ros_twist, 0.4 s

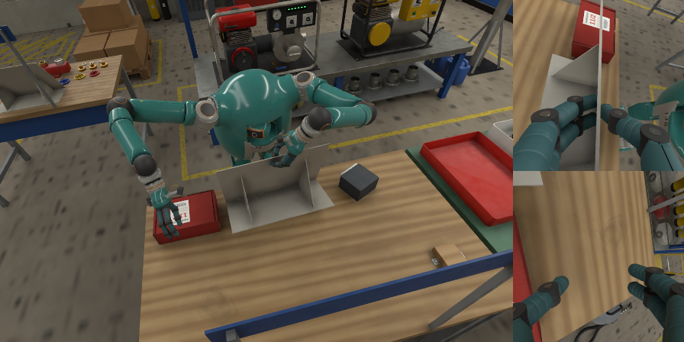R 496 -466 994, 58 10 -81, 80 -24 55, 69, tips 0 -44 145, 12 43 147, -12 42 147. L 425 -66 1081, -26 -56 -79, -97 12 24, 0, tips 0 8 145, 12 -7 146, -12 -6 145. Base. Camera 1094 -327 1812, -65 18 -73, 35 93 -8

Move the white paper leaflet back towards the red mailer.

right_twist: {linear: {x: 0.000, y: 0.000, z: 0.000}, angular: {x: 0.00, y: 0.00, z: 0.00}}
right_gripper: {position: 0.069}
right_thumb: {thumb_x: 0.000, thumb_y: 0.000, thumb_z: 0.000}
right_index: {index_x: 0.000, index_y: 0.000, index_z: 0.000}
right_middle: {middle_x: 0.000, middle_y: 0.000, middle_z: 0.000}
left_twist: {linear: {x: 0.073, y: -0.009, z: -0.046}, angular: {x: 0.00, y: 0.00, z: 0.00}}
left_gripper: {position: 0.000}
left_thumb: {thumb_x: 0.000, thumb_y: 0.000, thumb_z: 0.000}
left_index: {index_x: 0.000, index_y: 0.000, index_z: 0.000}
left_middle: {middle_x: 0.000, middle_y: 0.000, middle_z: 0.000}
cmd_vel: {linear: {x: 0.000, y: 0.000}, angular: {z: 0.000}}
